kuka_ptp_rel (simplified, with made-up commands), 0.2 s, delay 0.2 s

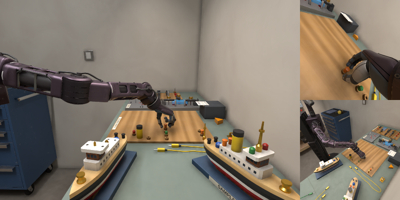R joints 61 66 -66 59 57 -48 43, 550 -557 34, 6 0 -100, 76 -65 5, 24, tips 13 21 105, 19 58 106, 5 58 105, -8 34 55, -18 33 50. Torso joints 654. Base. Camera -98 -955 357, 77 58 -26, 60 -80 -1

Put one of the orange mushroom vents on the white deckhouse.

GRIP(13.4)
SET_thumb({thumb_x 0.1, thumb_y 6.4, thumb_z -0.2})
SET_index({index_x 0.0, index_y -5.9, index_z 0.0})
SET_middle({middle_x 0.0, middle_y -4.2, middle_z 1.2})
